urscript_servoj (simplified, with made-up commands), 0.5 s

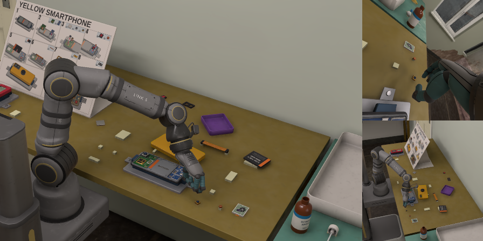R joints 75 0 24 118 -43 54 89, 224 -350 39, -2 1 -100, -45 -89 0, 12, tips 15 22 91, 14 56 92, 5 37 62. Torso joints 384. Base. Camera -825 -854 991, 75 40 -53, 50 -87 6
servoj([1.3075, 0.0084, 0.4199, 2.0661, -0.7588, 0.9456, 1.5605])
rq_move(219)
set_thumb([0.015, 0.022, 0.091])
set_index([0.014, 0.056, 0.092])
set_middle([0.005, 0.037, 0.062])
set_torso([0.384])
set_base([0.000, 0.000, 0.0000])

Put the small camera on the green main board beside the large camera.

servoj([1.3482, 0.0262, 0.3673, 2.0877, -0.7762, 0.7608, 1.4145])
rq_move(218)
set_thumb([0.015, 0.022, 0.090])
